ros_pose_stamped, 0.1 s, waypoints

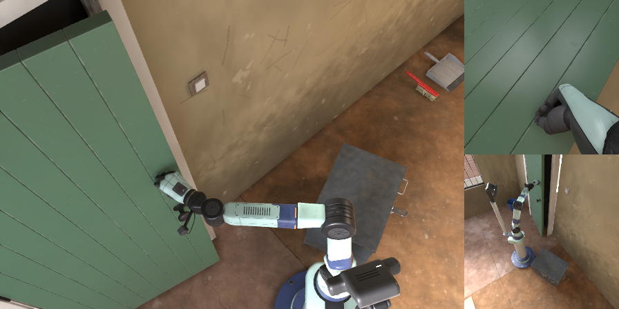R 201 646 1303, 39 68 -62, 30 54 79, 0, tips 15 39 124, 18 50 125, 6 43 68, -10 41 61, -21 40 55. Camera -341 232 2598, 46 12 -88, 9 -99 -8
pose: {position: {x: 0.2013, y: 0.6464, z: 1.3028}, orientation: {x: 0.229, y: 0.870, z: 0.422, w: 0.112}}
gripper: {position: 0.0000}
thumb: {thumb_x: 0.0149, thumb_y: 0.0386, thumb_z: 0.1241}
index: {index_x: 0.0175, index_y: 0.0495, index_z: 0.1251}
middle: {middle_x: 0.0065, middle_y: 0.0434, middle_z: 0.0681}
ring: {ring_x: -0.0100, ring_y: 0.0414, ring_z: 0.0607}
little: {little_x: -0.0213, little_y: 0.0402, little_z: 0.0550}

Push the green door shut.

pose: {position: {x: 0.2436, y: 0.6764, z: 1.3028}, orientation: {x: 0.239, y: 0.868, z: 0.421, w: 0.116}}
thumb: {thumb_x: 0.0151, thumb_y: 0.0442, thumb_z: 0.1224}
index: {index_x: 0.0178, index_y: 0.0474, index_z: 0.1243}
middle: {middle_x: 0.0064, middle_y: 0.0434, middle_z: 0.0690}
ring: {ring_x: -0.0101, ring_y: 0.0411, ring_z: 0.0607}
little: {little_x: -0.0210, little_y: 0.0397, little_z: 0.0553}
